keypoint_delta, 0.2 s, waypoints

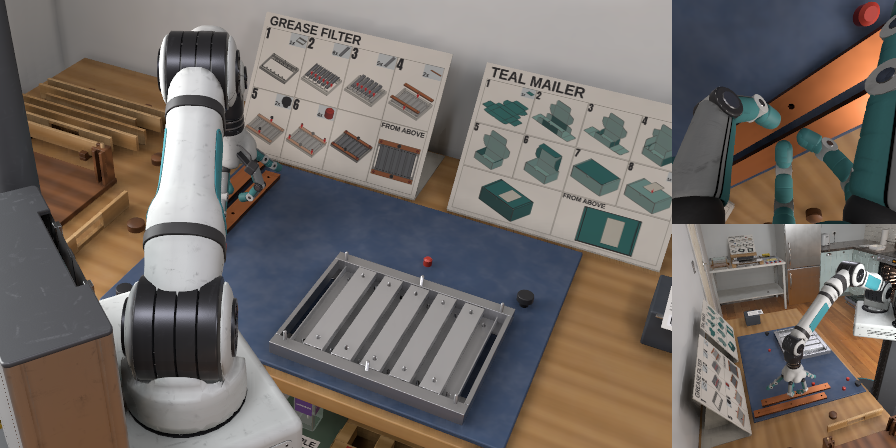R -158 983 1415, 4 100 -2, -91 5 42, 25, tips 0 -19 136, 112 -36 130, 12 17 138, -13 17 138, -112 -36 130. Base. Camera 1833, 2 59 81, 100 -4 0

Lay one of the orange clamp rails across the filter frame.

R496510527526493488519504492t500500500i502499498m501500501r500500501l498500498 B500500500
